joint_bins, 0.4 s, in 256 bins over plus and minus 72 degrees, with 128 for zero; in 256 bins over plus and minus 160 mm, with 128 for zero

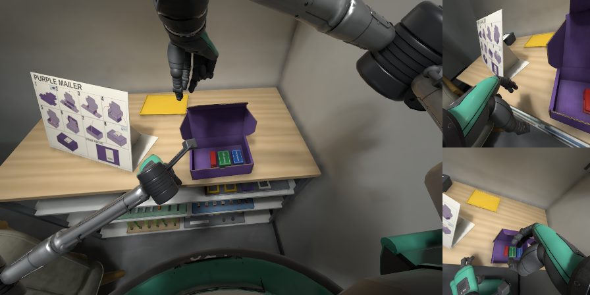R joints 96 22 -73 108 70 -105 105, 425 31 368, -9 23 -97, 92 -35 -17, 31, tips 15 24 124, 24 70 126, 6 70 125, -10 40 66, -21 39 59. L joints 20 38 -56 131 -6 -105 106, 377 126 104, 22 -14 -96, -71 -70 -6, 82, tips 15 2 124, 24 -95 126, 6 -95 125, -10 -40 66, -22 -39 59. Torso joints 343. Base. Head -7 50. Camera 93 -9 574, 61 -8 -78, -12 -99 0

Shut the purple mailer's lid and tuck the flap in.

96 140 156 137 122 142 107 82 128 128 128 128 128 128 128 128 128 128 128 128 128 128 128 128 128 128 129 128 127 128 220 128 128 128 128 128 128 128 128 128 128 128 128 128 128 128 126 128 128 128 128 128
